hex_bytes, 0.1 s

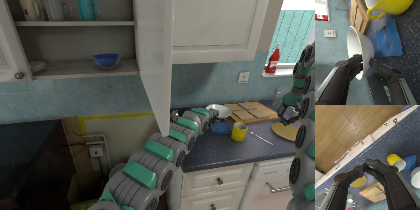R 572 399 619, 7 99 12, -90 1 44, 0, tips 0 -6 144, 12 3 146, -12 3 146. L 339 515 845, 49 46 74, -28 89 -37, 0, tips 0 10 144, 12 -5 146, -12 -5 146. Camera 1521, 0 46 89, 100 0 0

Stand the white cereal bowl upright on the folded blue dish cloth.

8007FF800800800800FFF80080080080080080080080080082787A823800800800FFF800800800800800800800800800
